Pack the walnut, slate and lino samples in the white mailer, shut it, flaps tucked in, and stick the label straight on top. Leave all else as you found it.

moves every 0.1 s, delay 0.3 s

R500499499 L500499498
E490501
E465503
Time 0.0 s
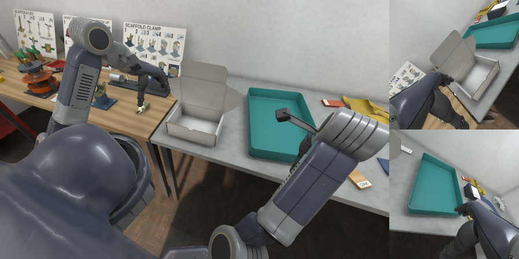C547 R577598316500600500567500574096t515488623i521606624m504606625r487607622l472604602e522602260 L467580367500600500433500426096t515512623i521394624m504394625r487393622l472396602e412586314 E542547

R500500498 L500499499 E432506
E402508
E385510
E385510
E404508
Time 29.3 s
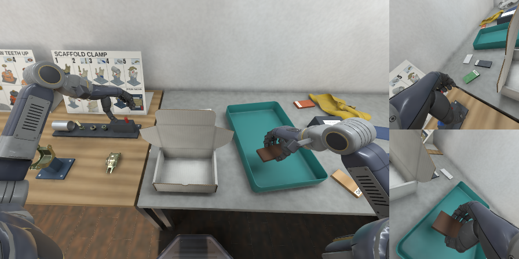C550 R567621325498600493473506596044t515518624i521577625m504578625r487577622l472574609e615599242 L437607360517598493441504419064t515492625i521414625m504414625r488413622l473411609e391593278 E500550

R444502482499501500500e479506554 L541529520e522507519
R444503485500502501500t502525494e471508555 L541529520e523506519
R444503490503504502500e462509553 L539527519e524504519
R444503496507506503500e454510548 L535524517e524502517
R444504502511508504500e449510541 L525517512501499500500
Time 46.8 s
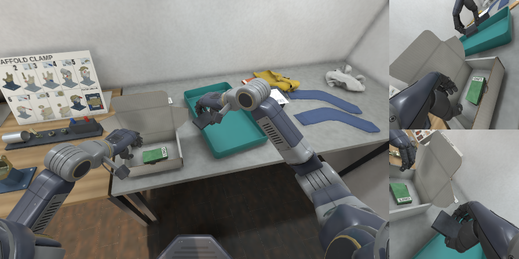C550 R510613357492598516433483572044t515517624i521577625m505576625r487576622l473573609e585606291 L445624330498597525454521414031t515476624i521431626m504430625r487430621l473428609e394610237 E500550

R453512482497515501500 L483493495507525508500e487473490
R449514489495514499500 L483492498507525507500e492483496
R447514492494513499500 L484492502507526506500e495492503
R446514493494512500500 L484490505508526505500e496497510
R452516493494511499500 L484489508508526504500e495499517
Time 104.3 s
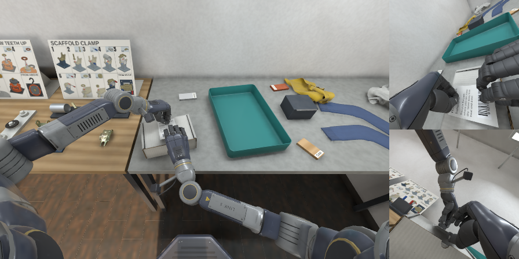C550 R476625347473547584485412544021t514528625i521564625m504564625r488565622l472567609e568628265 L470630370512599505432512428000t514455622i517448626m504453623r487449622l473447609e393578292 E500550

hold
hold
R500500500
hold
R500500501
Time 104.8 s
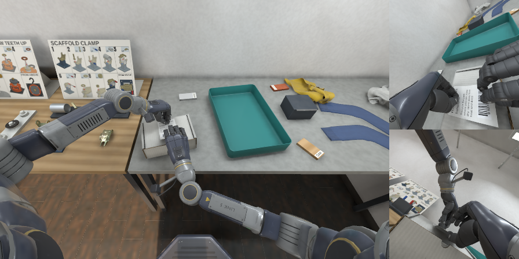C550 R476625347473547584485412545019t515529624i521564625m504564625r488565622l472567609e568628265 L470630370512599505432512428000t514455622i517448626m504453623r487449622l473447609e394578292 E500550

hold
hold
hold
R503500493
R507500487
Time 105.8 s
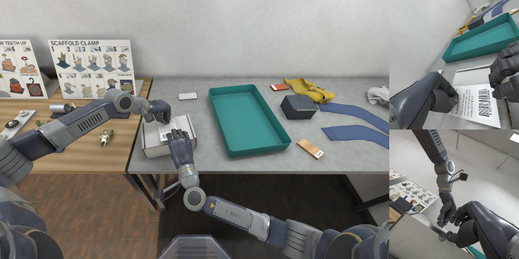C550 R480626343473547584485412545019t515529624i521564625m504564625r488565622l472567609e571629261 L470630370512599505432512428000t514455622i517448626m504453623r487449622l473447609e394578292 E500550

R506508504 L499499500
R503505502500501500500 L500502499
R501503502 L500505498
R500502501 L501506496
L501505493
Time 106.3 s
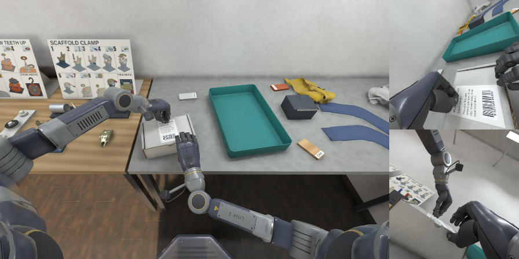C550 R486630343478547586488412545019t515529624i521564625m504564625r488565622l472567609e575628259 L470629370512599504432511428000t513455622i517447626m504452624r487449622l473447609e394578292 E500550

L503505486t504485493i503513495m501503499
L505505480t503493497i504508497m500501500e494499493
L507505477t501502500i503502499m500498501e493499492
L506505476t500503500e494501492
L506504476t500497499i499504499m500499501e494501492
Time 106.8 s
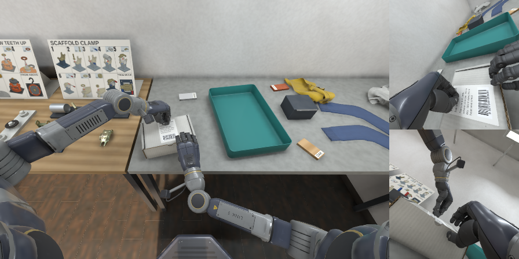C550 R486632344478547586489412545019t515529624i521564625m504564625r488565622l472567609e574628260 L470630368512599505432512428000t514455622i520447626m504452624r487449622l473447609e393578291 E500550

L506504477t502486494i499510496m500503499e495501493
L506504477t503476488i498516493m500506498e496502493
L506503478e496502493
L505503482m501505498e497501495
L504503487t505478490i502517493
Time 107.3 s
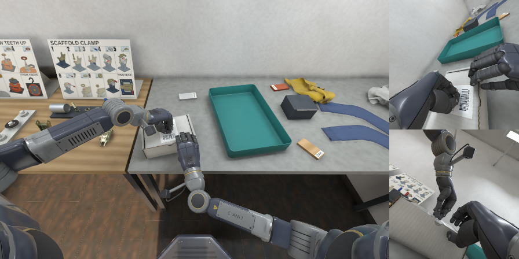C550 R486632344478547586489412545019t515529624i521564625m504564625r488565622l472567609e574628260 L473630357512599505432512428000t515456622i521448626m504452624r487449622l473447609e389577287 E500550

L502503492
hold
Li495514493
Lt502492496i495507497m501503499
R501499499 L501501498t500502500i496501500m501501500
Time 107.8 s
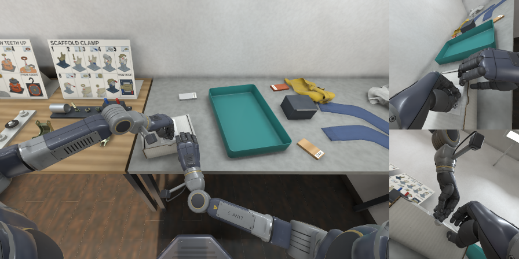C550 R487632344478547586489412545019t515529624i521564625m504564625r488565622l472567609e574628260 L475630350512599505432512428000t515449620i525452625m503452624r487449622l473447609e387578284 E500550

R503494495 L501496498t500510503i498497501m500498501
R509488492t500495499i500505500m500505500r500504500l500504500 L500489497t500511503i500499501m500498501
R524480494t500487499i500513500m500513500r500513500l500512500 L493479496t499511503i500498501
R538474498t500481500i500519500m500516500r500519500l499518500 L483472495t499511503i501497501m500498501r500499500
R545472500m500515500l500514500 L469469492t498519504i502489503m499491503r499492501l498492502
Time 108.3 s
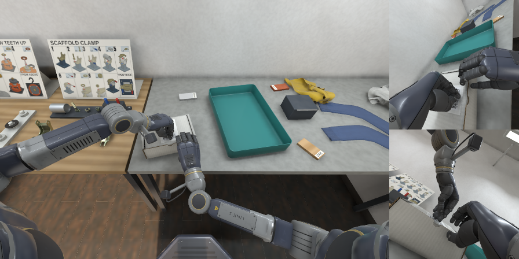C550 R487630343478547586489412545020t515529624i521564625m504564625r488565622l472567609e575628259 L475629350512599504432511428000t514447619i522452625m504452624r487449622l473447609e387577284 E500550

R546473500i500508500 L457469488t498532504i503476504m499474504r499479502l497483502e480486465
R544474500l501503500 L454470487t497541503i503466504m498467504r500469500l499474501e482487463
R540476500 L457473488t499533501i500473501m500473500l500480499e487492467
R529483500 L468480491t500517500i498483498m501486498r501488498l501487499e492496476
R518489500 L480488495t501505501r501495499l502491498e495497485
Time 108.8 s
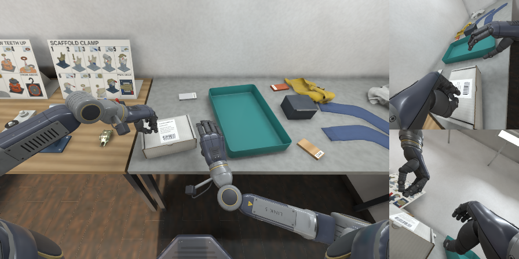C550 R509616342478547586489412545059t515510624i521584625m504584625r488585622l472586609e596616261 L458614346512599505432511428016t513468622i525437629m503436627r486435623l470435611e379571273 E500550

R508495500 L491495498t501500501i498494498m501497499r500498500
L498498499t501500501i499497499
L500499499t501500501i499500499
hold
Lt501500501i499501499
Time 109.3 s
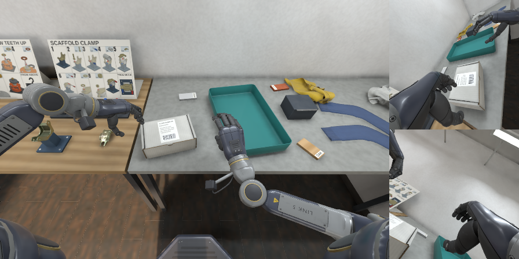C550 R520609343478547586489412546060t515509624i521584625m504584625r488585622l473587609e608606258 L446606343512599504432511428061t513491623i523414627m503416625r488415622l473414609e375568261 E500550

R501500499 Lt501500501i499501499
L501500499
L502500499
hold
hold
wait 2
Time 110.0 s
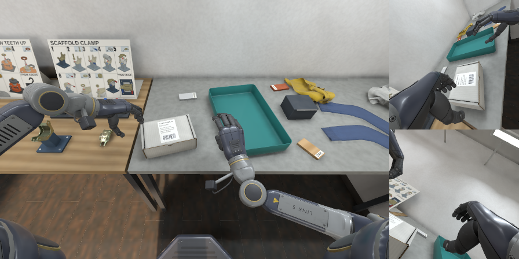C550 R520609343478547586489412545060t515509624i521584625m504584625r488585622l473587609e608606258 L446606343512599504432511428061t514491625i521416626m504415625r487415622l473413609e375568261 E500550

hold
hold
hold
hold
hold
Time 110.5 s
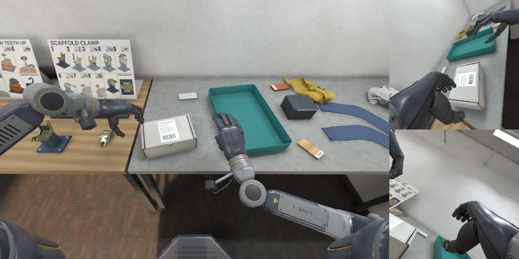C550 R520609343478547586489412545060t515509624i521584625m504584625r488585622l473587609e608606258 L446606343512599504432511428061t514491625i521416626m504415625r487415622l473413609e375568261 E500550

hold
hold
hold
hold
hold
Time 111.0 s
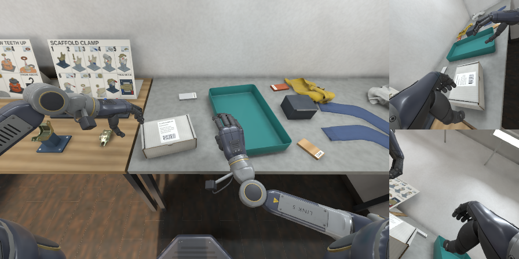C550 R520609343478547586489412545060t515509624i521584625m504584625r488585622l473587609e608606258 L446606343512599504432511428061t514491625i521416626m504415625r487415622l473413609e375568261 E500550

done
